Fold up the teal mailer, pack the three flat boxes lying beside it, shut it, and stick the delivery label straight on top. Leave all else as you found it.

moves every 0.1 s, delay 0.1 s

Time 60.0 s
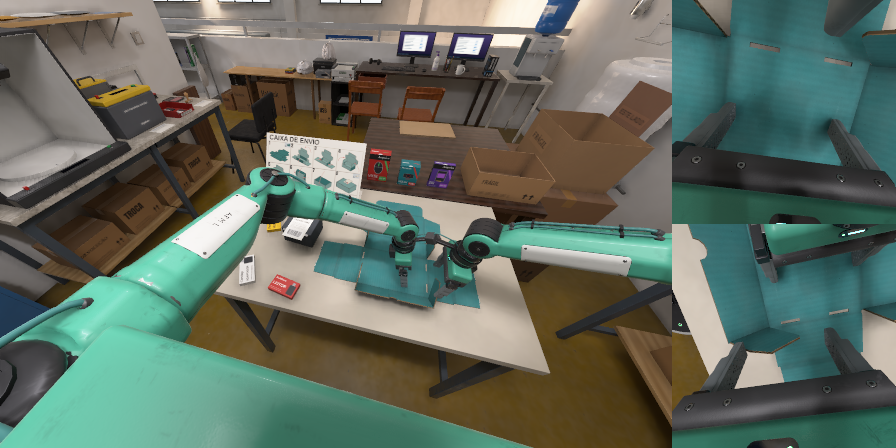C546 R577648338488599509526495597092e645552277 L562666356524597495475501403110e465575346

R506504522
R506507521 L499508498
R506509520 L499497498
R505511517 L499481499
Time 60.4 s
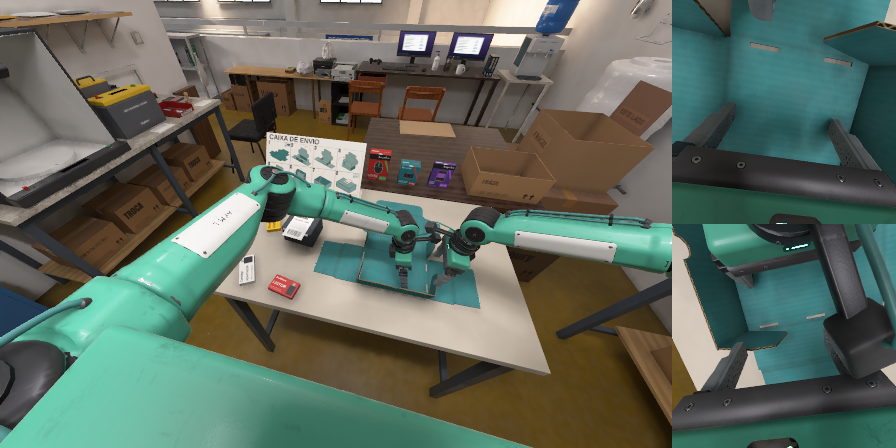C546 R579648346488599509526495596091e643553280 L561666355524597495475501403110e465574345

R503508510 L499461499e493477505
L498448497e493469506
R499502497502500499500 L497448489498501500500e492470505
Re498500502 L495459482497501501500
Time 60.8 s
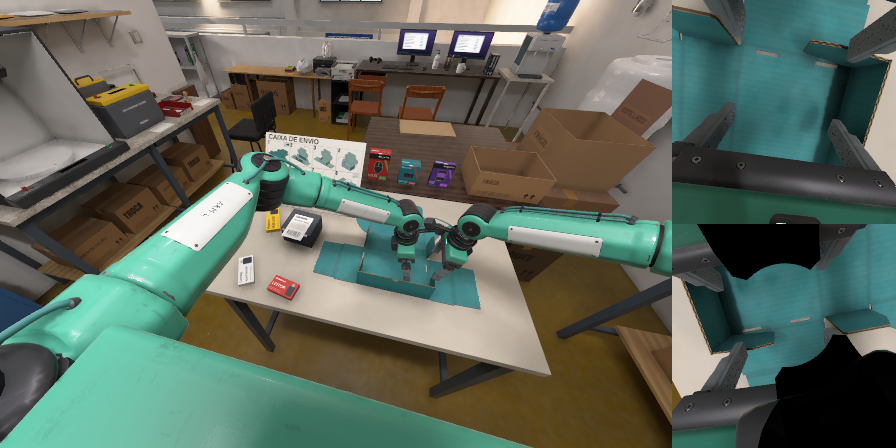C546 R580650351488599509526494596090e641555281 L561653354524597494475500403110e461566346

L493490480496501501500
L494522480496501501500
L495541487
L498541496
